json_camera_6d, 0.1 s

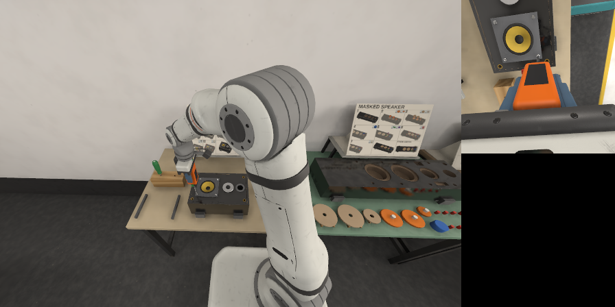R -169 94 662, -1 71 71, -7 71 -71, 42. Base. Head 2 44. Camera 816, 0 -72 -70
{"arm": {"position": [-0.169, 0.094, 0.662], "rotation": [0.998, 0.051, -0.041, -0.065, 0.706, -0.705], "gripper": 0.042}, "base": [0.000, 0.000, 0.000], "head": [0.035, 0.773]}

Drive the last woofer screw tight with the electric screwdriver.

{"arm": {"position": [-0.169, 0.100, 0.668], "rotation": [0.998, 0.054, -0.040, -0.066, 0.704, -0.707], "gripper": 0.032}, "base": [0.000, 0.000, 0.000], "head": [0.035, 0.773]}
